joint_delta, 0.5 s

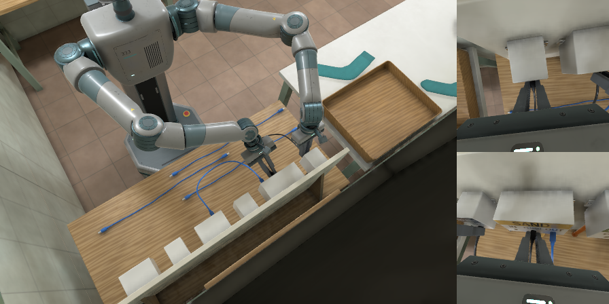R joints 94 -11 -104 63 -111 58 -95, 746 236 209, 53 22 -82, 6 -97 -23, 14. L joints 102 47 -111 78 -86 69 -146, 738 407 209, 22 2 -98, 6 -100 0, 14. Torso joints 726. Base. Camera 991 -159 1396, -32 22 -92, 51 86 3

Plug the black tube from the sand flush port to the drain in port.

R492493495471481477494486 L493494503485484472499486 B501500500
